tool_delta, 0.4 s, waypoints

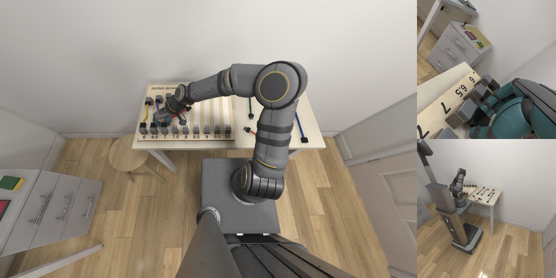R -208 565 328, -12 99 -3, -99 -12 -3, 20, tips 12 22 104, 17 54 105, 4 54 105. Base. Head 0 66. Camera 1415, 0 91 41, 100 0 0

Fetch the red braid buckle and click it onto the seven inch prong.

R518498502500500506485t505527490i500484494m500488495 B500500500
